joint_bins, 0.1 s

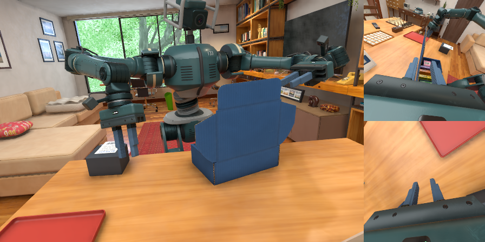R joints 112 62 -118 94 -89 65 68, 536 -369 155, 31 1 -95, -57 -80 -19, 30. L joints 79 53 -74 85 -31 60 108, 529 135 284, 6 -95 -29, -100 -7 0, 32. Torso joints 372. Base. Camera 1052 -361 377, -92 26 -29, 29 95 -7

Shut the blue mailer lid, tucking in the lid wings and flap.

129 130 133 136 129 126 101 81 128 128 128 128 128 128 128 73 128 128 128 128
